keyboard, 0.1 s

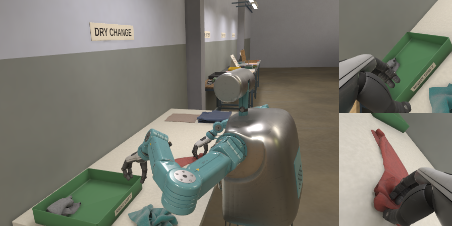R 163 721 1551, -9 100 -1, -99 -9 -11, 22, tips 15 29 125, 21 66 125, 4 66 125. L -158 518 942, -7 100 5, 85 8 -52, 43, tips 15 -18 124, 21 -75 125, 4 -76 126. Base. Camera 1539, -1 26 96, 100 5 0

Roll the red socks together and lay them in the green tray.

R> a1 x8 thumb 0 1 0 index 0 -1 0 middle 0 -1 0
